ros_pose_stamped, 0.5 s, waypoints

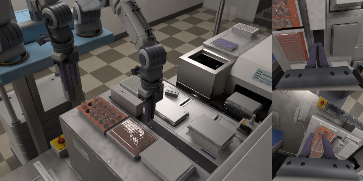R 599 -107 1169, 0 0 -100, -34 94 0, 31. L 822 55 1067, 0 0 -100, 0 100 0, 7. Camera 1256 -410 1672, -58 54 -61, 68 73 0
right_pose: {position: {x: 0.5989, y: -0.1067, z: 1.1691}, orientation: {x: -0.173, y: 0.985, z: 0.000, w: 0.002}}
right_gripper: {position: 0.0306}
left_pose: {position: {x: 0.8217, y: 0.0553, z: 1.0665}, orientation: {x: 0.002, y: -1.000, z: 0.000, w: 0.002}}
left_gripper: {position: 0.0070}

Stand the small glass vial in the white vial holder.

right_pose: {position: {x: 0.5990, y: -0.1059, z: 1.1690}, orientation: {x: -0.178, y: 0.984, z: 0.001, w: 0.003}}
left_pose: {position: {x: 0.7986, y: 0.0989, z: 1.1305}, orientation: {x: 0.004, y: -1.000, z: 0.000, w: 0.000}}
left_gripper: {position: 0.0060}
